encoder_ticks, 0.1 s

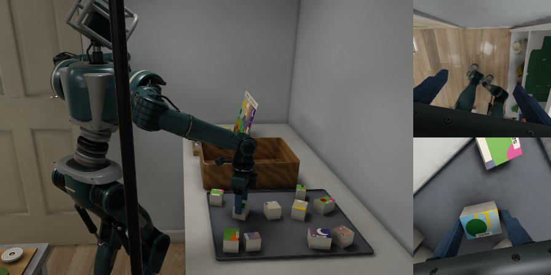R joints 80 138 -106 105 -89 66 -139, 52 -625 41, 0 -1 -100, 96 26 -1, 63. L joints 101 65 -91 121 -81 95 -99, 379 263 191, 0 0 -100, 42 -91 0, 110. Torso joints 402. Base. Camera -786 -1079 630, 76 54 -35, 58 -81 1
2961,3613,843,3239,1036,2803,465,63,3201,2784,1013,3420,1130,3134,924,110,402,0,0,2048

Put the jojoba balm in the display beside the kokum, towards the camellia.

2961,3612,843,3239,1036,2803,464,53,3201,2784,1013,3420,1130,3134,924,110,402,0,0,2048
